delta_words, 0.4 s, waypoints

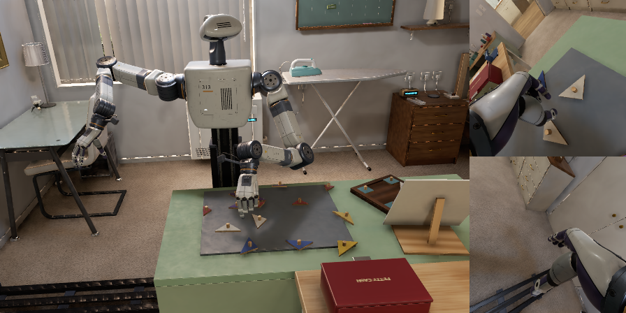R -619 663 1454, 0 100 0, -67 0 -74, 96, tips 15 -12 123, 21 106 124, 4 106 125, -13 107 122, -28 104 102. L -2 763 1181, 0 100 1, 16 -1 99, 12, tips 15 -27 125, 15 -66 126, 7 -44 74, -9 -40 66, -22 -39 59. Base. Camera 1684, -2 42 91, 100 4 0

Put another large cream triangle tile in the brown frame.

R right 0 tipaway 0 L left 56 down 14 near 9 cw 3t500500500i500500500m500500500r500500500l500500500 B500500500
